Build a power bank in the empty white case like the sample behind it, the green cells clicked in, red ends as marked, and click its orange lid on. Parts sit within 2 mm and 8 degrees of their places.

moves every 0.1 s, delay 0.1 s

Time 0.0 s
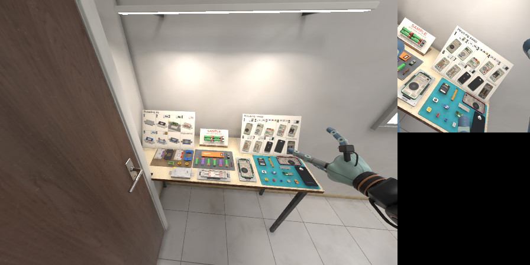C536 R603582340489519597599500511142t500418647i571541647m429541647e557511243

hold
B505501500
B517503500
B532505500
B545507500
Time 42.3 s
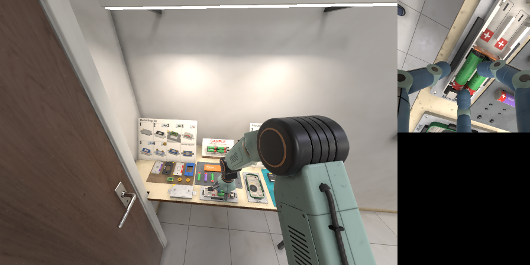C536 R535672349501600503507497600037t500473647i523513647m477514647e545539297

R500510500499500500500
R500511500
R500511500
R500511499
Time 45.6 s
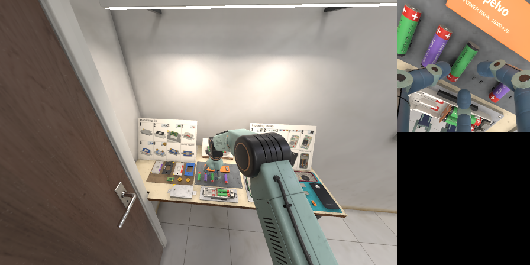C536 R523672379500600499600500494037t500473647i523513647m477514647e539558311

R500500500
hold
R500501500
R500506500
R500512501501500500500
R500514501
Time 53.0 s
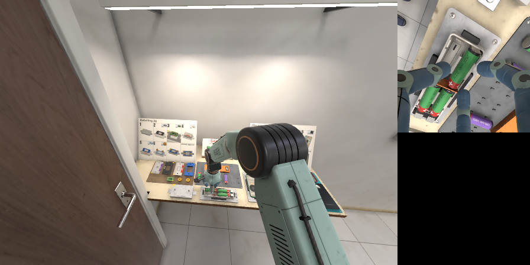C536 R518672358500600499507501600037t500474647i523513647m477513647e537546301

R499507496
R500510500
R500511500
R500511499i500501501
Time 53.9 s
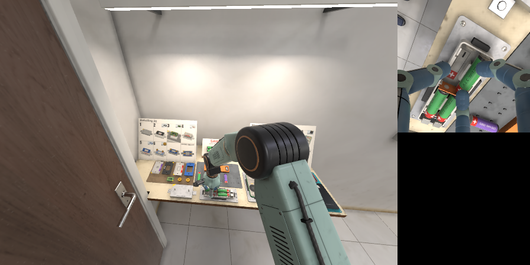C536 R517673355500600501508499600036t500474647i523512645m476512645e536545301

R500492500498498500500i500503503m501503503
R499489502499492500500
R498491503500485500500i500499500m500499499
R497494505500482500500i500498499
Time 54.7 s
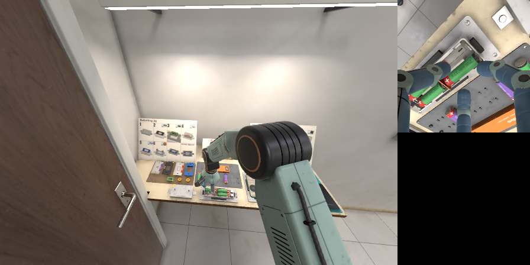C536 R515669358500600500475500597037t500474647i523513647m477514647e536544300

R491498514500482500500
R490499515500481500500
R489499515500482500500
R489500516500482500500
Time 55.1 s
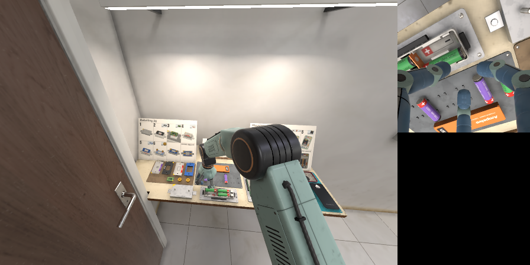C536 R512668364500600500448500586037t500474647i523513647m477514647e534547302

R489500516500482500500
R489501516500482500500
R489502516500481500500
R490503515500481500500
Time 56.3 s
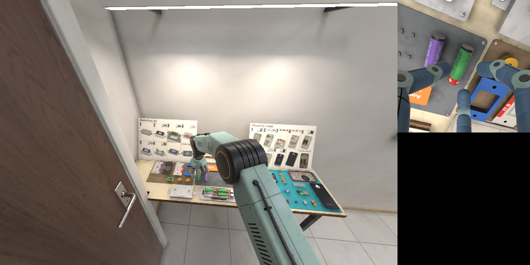C536 R500671381500600500402500519037t500474647i523513647m477514647e528564311

hold
hold
hold
R500506501500499500500
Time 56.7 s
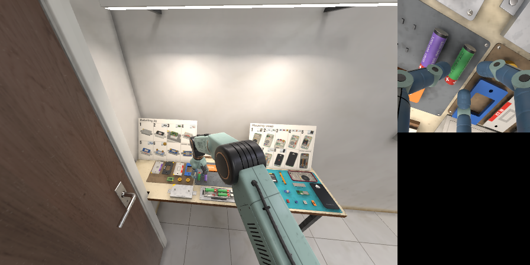C536 R500672381500600500400500509037t500474647i523513647m477514647e527565311

R500512502
R500515502
R501514500
R501510500
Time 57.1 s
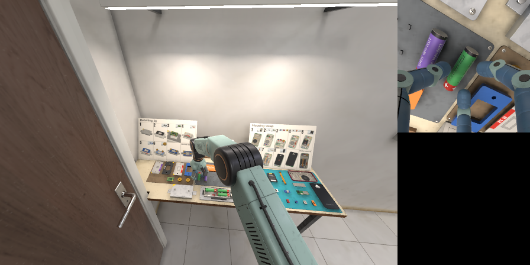C536 R500677382500600500400500508037t500474647i523513647m477514647e527568312

R500506500
R500504500
hold
hold
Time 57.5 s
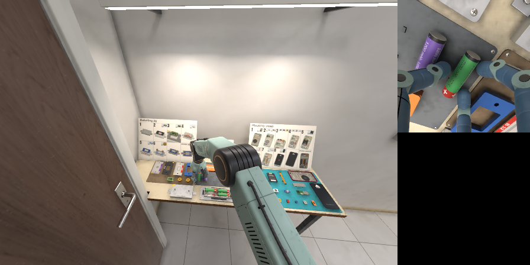C536 R500679382500600500400500508037t500474647i523513647m477514647e527570313

Rt500512500i490494500m510494500
Rt500503499i496498499m505497498
Rt500504500i496498500m504497500
Rt500500499i495497500m505497500
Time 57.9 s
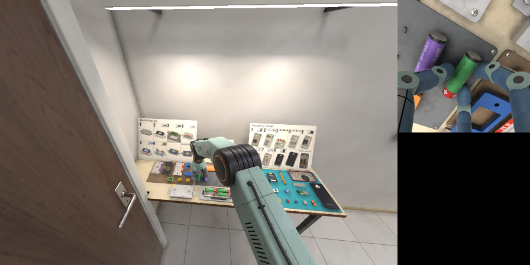C536 R500679382500600500400500508026t500478647i518511647m483511646e527570313

Ri496497500m503497500
Ri495497500m504497500
Rt500505498i496497497m504497497
Rt500508497i493495495m508495495
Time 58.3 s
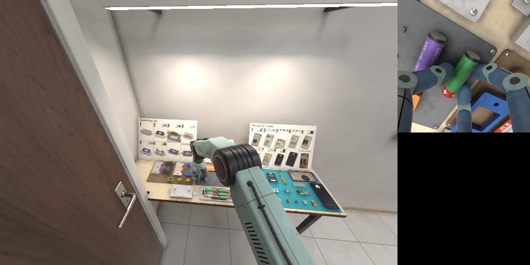C536 R500679382500600500400500508022t500478647i515509648m485510647e527570313

Rt500511496i490493493m510493493
Ri492494495m508494495
hold
hold
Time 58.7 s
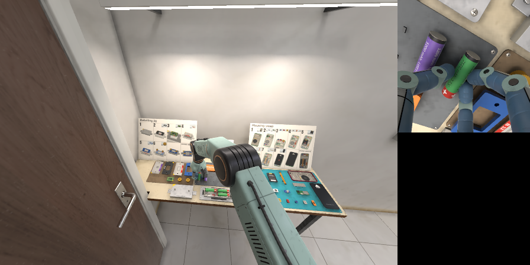C536 R500679382500600500400500508014t500479646i509508643m491508643e527570313

R500489500
R500480499500501500500
R500482498501508500500
R501489497502515500500
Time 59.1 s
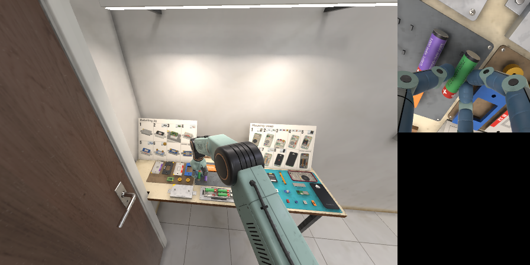C536 R500674382500600500401500510013t500479647i509508643m492508643e527567312

R503492495503518500500
R505493492503518500500
R506494490502518500500
R507495488502518501500
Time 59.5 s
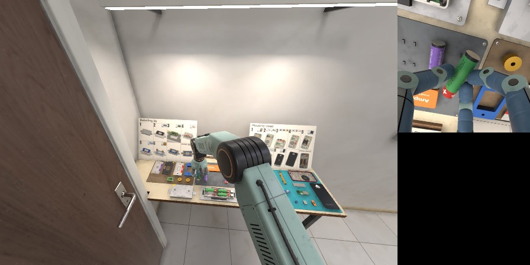C536 R502671379500600504407499536013t500479647i509508643m492508643e528561309

R508496486503519501500
R509496485503519501500
R510496484503518501500
R511497483503518501500
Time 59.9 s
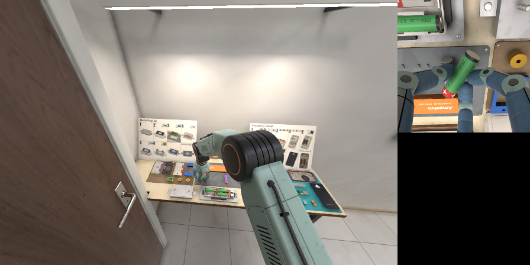C536 R505669373501600509421495561013t500479647i509508643m492508643e530553305

R511499482502519502500
R511499482502519502500
R511499482503518502500
R510500482503518502500
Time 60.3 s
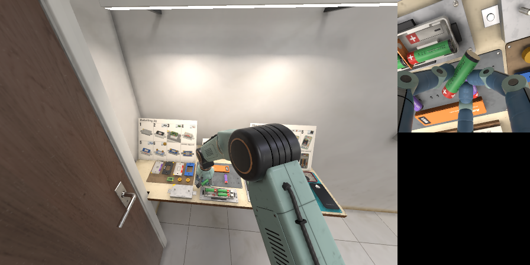C536 R510668365501599513442490581013t500479647i509508643m492508643e532546300

R510501484503518502500
R509502485503518503500
R509503486502518503500
R508502487502518503500
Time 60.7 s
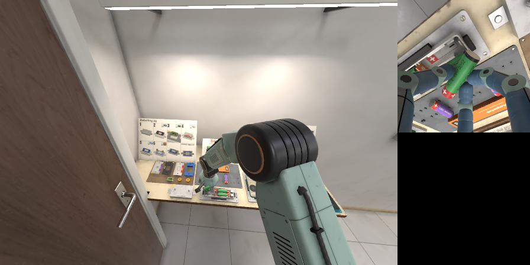C536 R514669358501598518466484593013t500479647i509508643m492508643e534540296

R506503489503518503500
R505504491504518503500
R503505494503518504500
R502504496503517504500
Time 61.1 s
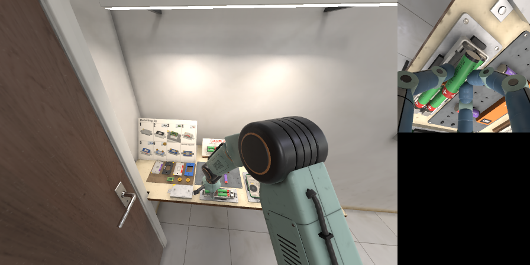C536 R517670354502598522494478597013t500479647i509508643m492508643e535538294

R502503498502511502500
R500501499
hold
hold
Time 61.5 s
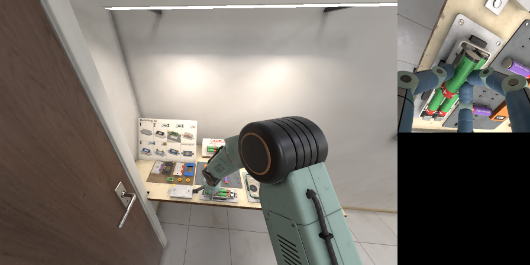C536 R517671353502597524507476597013t500479647i509508643m492508643e535538294

R501500501
R501501502
R500503501
R500505500
R500504500500501500500
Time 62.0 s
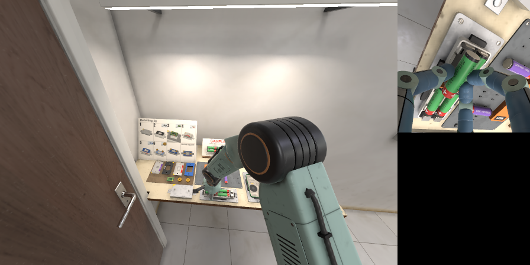C536 R518672354502597524507476597013t500479647i509508643m492508643e535538295

R500503500t500509496i497495498m503495498
R500502500t500506498i501498500m499497500
Rt500499499i509502502m491502502
Rt500495500i513505503m486505503
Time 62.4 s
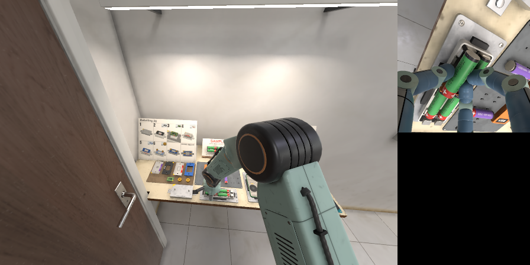C536 R518674354502597524508476597014t500479647i509508644m492508643e535539295

Rt500495500i514505503m486505503
hold
Ri504501501m497502501
Ri501500500m499500500
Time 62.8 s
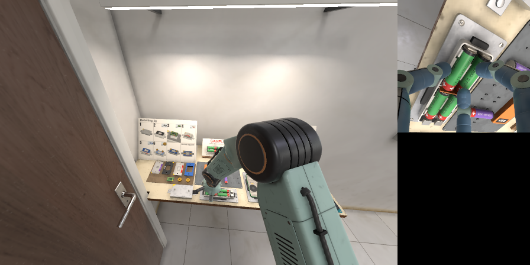C536 R518674354502597524508476597036t500474647i522513647m478513647e535539295

hold
hold
R501496502493500500500
R501493501486500501500
R498495493484499502500
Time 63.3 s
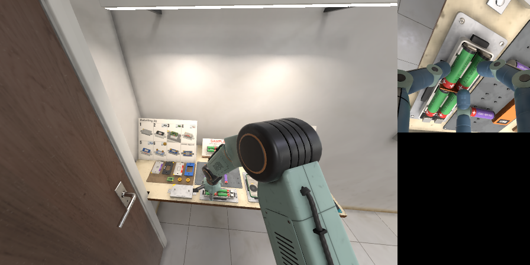C536 R518672354503598517508483598037t500473647i523513647m477513647e535540296

R497499486485499502500
R498504489490500501500
R500507496
R501510500
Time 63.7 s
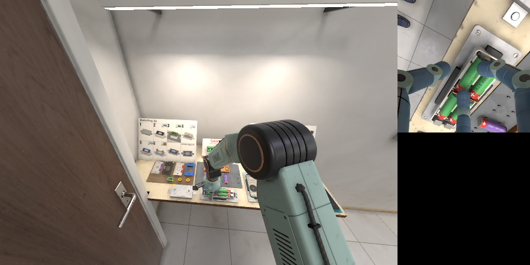C536 R517673349500600499508500600037t500473647i523513647m477513647e536542298

R501511500
R500511499m500502501
R500511499499500500500i499502502
Ri499503502m500503502
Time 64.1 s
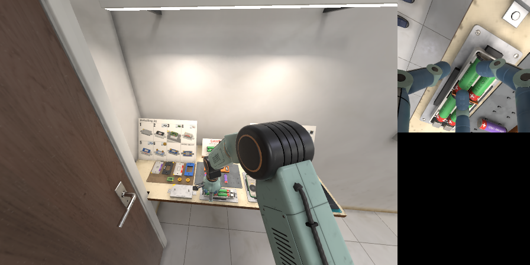C536 R517674350500600501508499600036t500473647i523511645m477511645e535543299

hold
R501509499i499504503m501504503
R501500499
R501491502t500493500i506508503m494508503
R504487516t500481500i519514501m481513501
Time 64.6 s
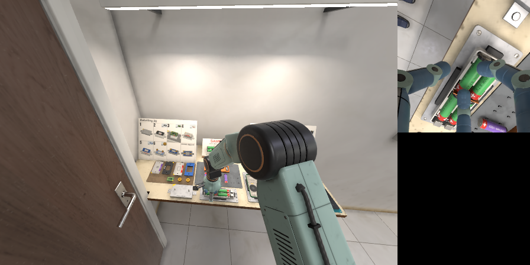C536 R517672349500600500508500600038t500473647i523514648m477515647e536542298

R508487531t500481500i518509499m483509499
R511492541i512505498m488505498
R513496546500499500500i504500499m496500499
R513499548i501499499
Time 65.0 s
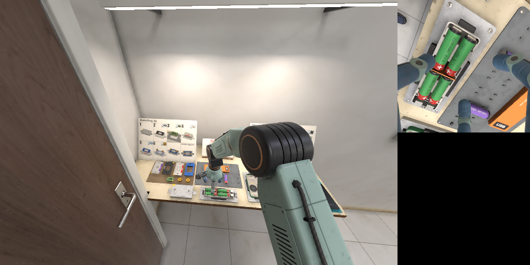C536 R521668364500600499508501600077t500453647i540524647m460524647e538545301

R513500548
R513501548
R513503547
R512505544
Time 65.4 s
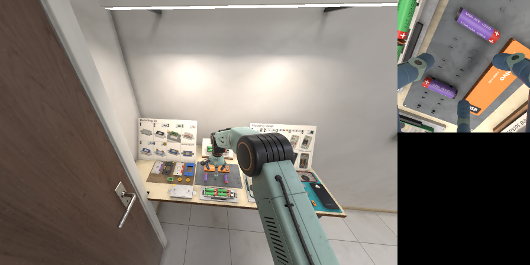C536 R527668385500600499507501600077t500453647i541523646m460523647e541558311

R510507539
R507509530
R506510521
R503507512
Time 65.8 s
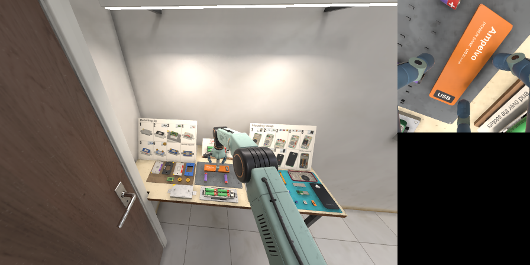C537 R531671400500600499507501600077t500453647i541523646m460523647e543577319

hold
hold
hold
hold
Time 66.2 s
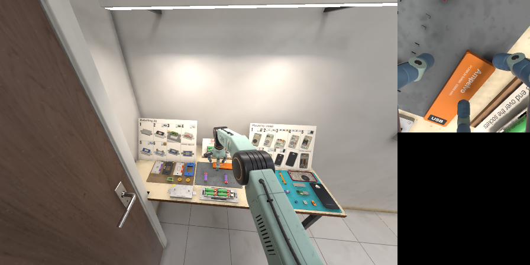C536 R531672402500600499507501600077t500453647i541523646m460523647e543582321

R512494504
R524489508500501500500
R529493510
R529501510500501500500
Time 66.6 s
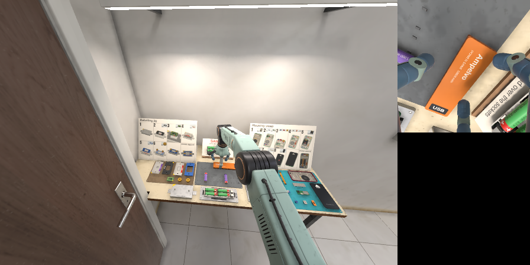C536 R538669404500600500508500600077t500453647i541523646m460523647e545583321

R523507509
R517509506500501500500
R509507503
hold
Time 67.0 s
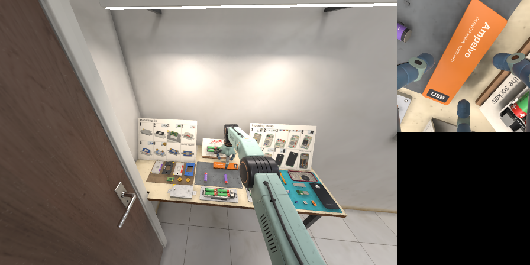C536 R547672408500600499509501600077t500453647i541523646m460523647e551591323

hold
hold
R500506500
R500513500501500499500
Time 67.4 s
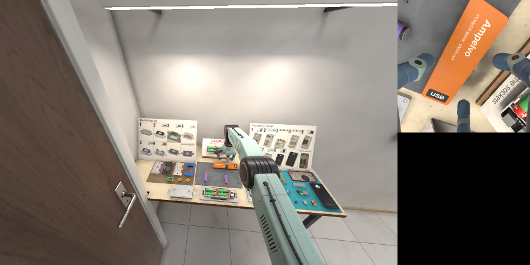C536 R547673408500600499509501600077t500453647i541523646m460523647e551592323

R500515500
R499513500500500500500
R500510500
R500507500
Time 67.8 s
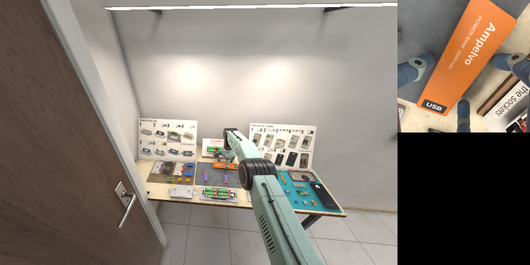C536 R547679408500600500509500600077t500453647i541523646m460523647e551595323

R500504500
hold
hold
Rt500506500i495497500m505497500
Rt500512500i489494500m510494500
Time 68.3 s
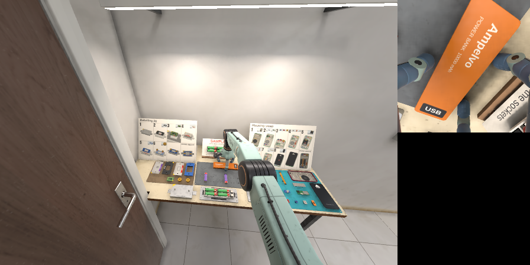C536 R547680408500600500509500600077t500453647i541523646m460523647e551597323

Rt500512500m511494500
Rt500500499i499499499m501498499
Rt500503499i498496499m503495498
Rt500506498i494493498m506493497
Rt500509498i492493498m508492497
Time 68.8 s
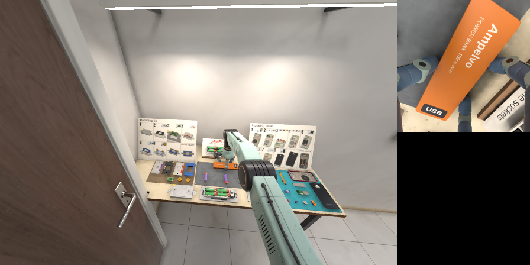C536 R547680408500600500509500600065t500458646i534521646m466522647e551597323

Rt500511498i490491497m509491497
Rm509490498
Ri494491498m506491499
Rm502492499
